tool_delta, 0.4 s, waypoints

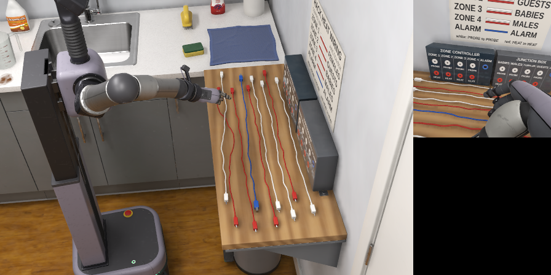R -25 1153 1471, 19 74 65, 97 -2 -26, 61, tips 13 -11 103, 13 89 104, 5 37 62, -9 33 55. Base. Camera 1328, -4 68 73, 100 5 0

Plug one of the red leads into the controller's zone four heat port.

R509493499501505503499t500500500i501500500m500500500r500500500
